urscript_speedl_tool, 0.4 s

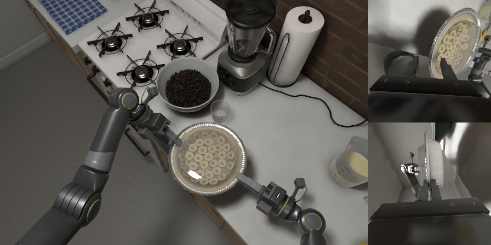R 110 791 215, -80 2 60, 1 100 -1, 7. L -93 791 337, 55 79 -26, 71 -61 -36, 52. Camera 1836, -6 89 45, 100 7 0

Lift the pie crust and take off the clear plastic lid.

speedl(in_tool([0.000, 0.000, 0.000, 0.00, 0.00, 0.00]), a=5) # right
rq_move(255) # right
speedl(in_tool([0.000, 0.009, -0.003, 0.00, 0.00, 0.00]), a=5) # left
rq_move(134) # left
